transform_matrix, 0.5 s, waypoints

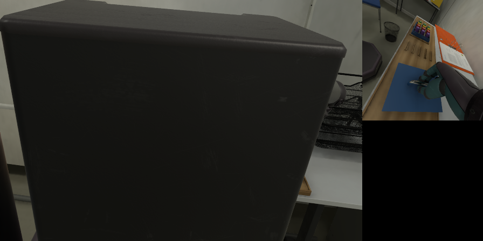R 522 -357 67, -12 3 -99, 37 93 -2, 0, tips 15 38 124, 24 53 126, 6 51 126, -10 40 66, -22 39 60. Base. Camera -255 5 538, 90 -7 -44, -4 -100 8
matrix: -0.923 0.365 -0.122 0.522 0.364 0.931 0.031 -0.357 0.125 -0.015 -0.992 0.067; gripper: 0.000; thumb: 0.015 0.038 0.124; index: 0.024 0.053 0.126; middle: 0.006 0.051 0.126; ring: -0.010 0.040 0.066; little: -0.022 0.039 0.060
base: 0.000 0.000 0.000

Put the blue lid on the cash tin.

matrix: -0.850 0.514 -0.116 0.523 0.512 0.858 0.051 -0.355 0.126 -0.016 -0.992 0.116; thumb: 0.019 0.067 0.112; index: 0.020 0.037 0.119; middle: 0.005 0.037 0.118; ring: -0.010 0.040 0.063; little: -0.021 0.039 0.057
